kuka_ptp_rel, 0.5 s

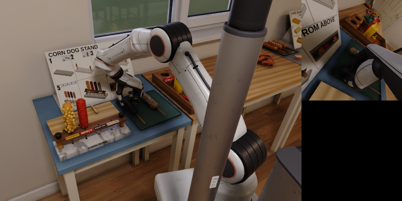R joints -27 45 78 -58 78 93, 692 196 35, -2 7 -100, 34 -94 -7, 29, tips 23 40 178, 30 90 178, 6 90 177, -14 57 94, -30 56 85. Torso joints 468. Base. Camera -327 346 749, 80 -21 -56, -23 -97 4

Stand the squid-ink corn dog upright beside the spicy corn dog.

PTP_REL {A1 -0.01, A2 -16.32, A3 13.61, A4 5.33, A5 -12.32, A6 -4.89}
GRIP(13.9)
